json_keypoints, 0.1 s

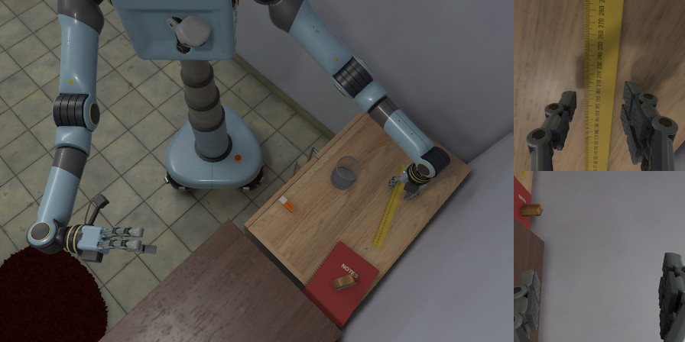R 688 -23 330, 8 100 -1, 0 1 100, 104. L 449 691 27, -1 -2 -100, 45 89 -2, 46. Camera 845 210 1139, -38 1 -92, 0 100 1
{"right": {"points": [678.3, -142.9, 331.1, 688.5, -23.9, 268.2, 688.3, -22.8, 391.9]}, "left": {"points": [449.3, 692.8, 146.8, 463.5, 720.3, 26.2, 433.6, 661.6, 27.3]}}

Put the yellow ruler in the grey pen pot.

{"right": {"points": [678.1, -143.2, 331.2, 688.2, -24.2, 268.4, 688.0, -23.2, 392.1]}, "left": {"points": [449.6, 692.3, 134.1, 463.8, 720.1, 13.7, 433.9, 661.5, 14.6]}}
